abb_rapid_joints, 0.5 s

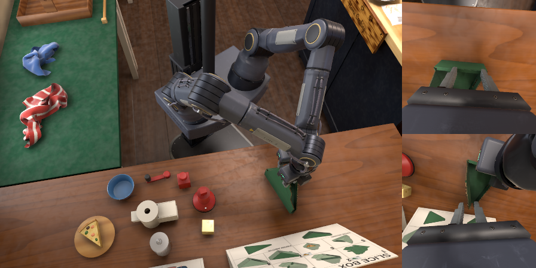R joints -11 44 10 76 -29 71 41, 544 -101 174, 0 -2 -100, 18 98 -2, 24. L joints -20 54 8 88 -33 51 20, 480 -8 62, 1 -1 -100, 49 87 0, 56. Torso joints 530. Base. Camera 669 -533 1116, -42 28 -86, 60 80 -3
T_ROB_R: MoveAbsJ [-11.1,43.8,9.6,75.8,-28.6,70.6,41.1], vmax, fine, tool0;
T_ROB_R: g_MoveTo 23.5;
T_ROB_L: MoveAbsJ [-20.5,54.3,8.4,88.4,-32.6,51.0,20.0], vmax, fine, tool0;
T_ROB_L: g_MoveTo 56.3;
Set_torso [529.7];
Set_base [0.0,0.0,0.0];

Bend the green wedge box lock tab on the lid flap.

T_ROB_R: MoveAbsJ [-9.3,42.9,10.3,76.5,-27.2,69.1,40.0], vmax, fine, tool0;
T_ROB_R: g_MoveTo 0.0;
T_ROB_L: MoveAbsJ [-20.6,51.7,6.1,95.5,-36.5,39.3,23.0], vmax, fine, tool0;
